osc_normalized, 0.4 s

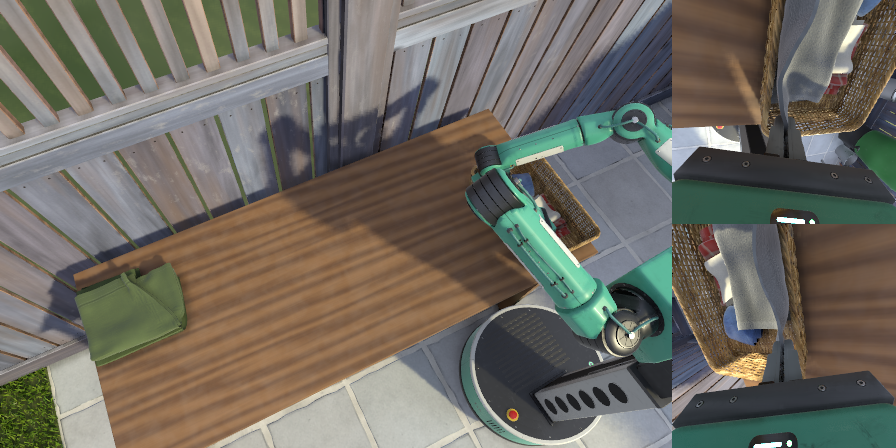R 597 59 955, -7 -37 -93, 5 93 -37, 3. L 371 64 953, -6 -37 -93, -4 -93 38, 3. Base. Camera 156 912 2326, 38 -21 -90, -48 -88 1

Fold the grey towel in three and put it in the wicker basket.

[0.001, 0.003, -0.005, 0.000, 0.000, 0.000, 0.99, -0.001, 0.006, -0.007, -0.006, 0.002, 0.000, 0.98, 0.000, 0.000, 0.000]
